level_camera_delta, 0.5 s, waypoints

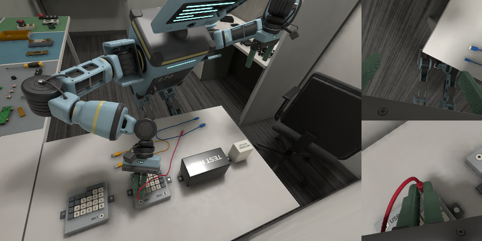R -91 552 194, -6 69 -72, -100 1 8, 7. L 356 317 677, 0 100 0, -81 0 -58, 110. Base. Camera 628, 6 73 69, 100 -8 0

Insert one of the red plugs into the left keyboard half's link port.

R501505501501500500493 L500500500 B500500500
